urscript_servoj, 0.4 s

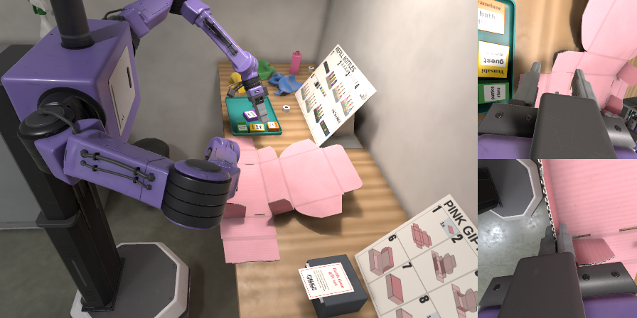R joints 97 34 56 119 -82 -63 9, 374 -76 899, -1 12 -99, 100 5 0, 7. L joints 120 60 32 104 -54 -29 33, 545 269 966, 36 -42 -83, 5 -88 47, 50. Torso joints 845. Base. Camera 341 -711 1632, 10 74 -66, 100 -6 7
servoj([1.6901, 0.5938, 0.9751, 2.0702, -1.4305, -1.0969, 0.1592]) # right
rq_move(236) # right
servoj([2.1010, 1.0535, 0.5572, 1.8182, -0.9372, -0.5125, 0.5806]) # left
rq_move(120) # left
set_torso([0.845])
set_base([0.000, 0.000, 0.0000])

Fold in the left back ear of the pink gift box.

servoj([1.6885, 0.5909, 0.9762, 2.0637, -1.4226, -1.0982, 0.1537]) # right
rq_move(255) # right
servoj([1.7463, 1.0449, 0.8531, 1.6350, -0.6204, -0.5506, 0.2522]) # left
set_base([0.000, 0.000, 0.0002])
